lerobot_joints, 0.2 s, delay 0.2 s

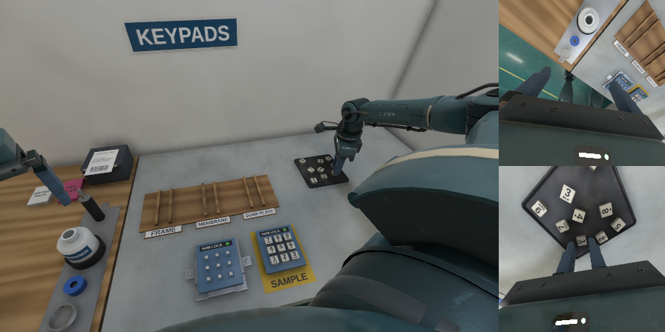R joints 77 87 -102 74 -84 65 -55, 344 -627 39, 0 -1 -100, 65 -76 1, 25. L joints 100 29 -85 97 -80 99 -111, 452 95 273, 0 0 -100, 0 -100 0, 110. Torso joints 387. Base. Head -39 42. Camera 95 -52 541, 58 -46 -67, -62 -78 0
{"right_j1.pos": 76.7, "right_j2.pos": 87.1, "right_j3.pos": -102.1, "right_j4.pos": 74.1, "right_j5.pos": -83.8, "right_j6.pos": 65.2, "right_j7.pos": -54.6, "right_grip.pos": 23, "left_j1.pos": 99.8, "left_j2.pos": 29.2, "left_j3.pos": -84.6, "left_j4.pos": 96.6, "left_j5.pos": -80.2, "left_j6.pos": 99.0, "left_j7.pos": -111.4, "left_grip.pos": 100, "t1.pos": 386.5, "forward.pos": 0.0, "left.pos": 0.0, "turn_left.pos": 0.0, "pan.pos": -38.6, "tilt.pos": 42.0}

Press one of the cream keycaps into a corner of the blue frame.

{"right_j1.pos": 74.7, "right_j2.pos": 85.8, "right_j3.pos": -103.1, "right_j4.pos": 72.5, "right_j5.pos": -82.5, "right_j6.pos": 62.5, "right_j7.pos": -55.0, "right_grip.pos": 8, "left_j1.pos": 99.8, "left_j2.pos": 29.2, "left_j3.pos": -84.6, "left_j4.pos": 96.7, "left_j5.pos": -80.2, "left_j6.pos": 99.0, "left_j7.pos": -111.4, "left_grip.pos": 100, "t1.pos": 386.5, "forward.pos": 0.0, "left.pos": 0.1, "turn_left.pos": 0.0, "pan.pos": -38.6, "tilt.pos": 42.0}
